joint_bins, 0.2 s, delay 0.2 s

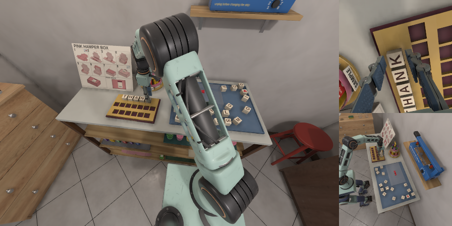R joints -43 41 -11 80 8 59 123, 500 344 898, 1 0 -100, -100 3 -1, 43. Torso joints 304. Base. Camera -7 144 1431, 59 7 -81, 12 -99 0

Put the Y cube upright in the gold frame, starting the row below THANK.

137 111 126 159 125 115 108 80 128 128 128 128
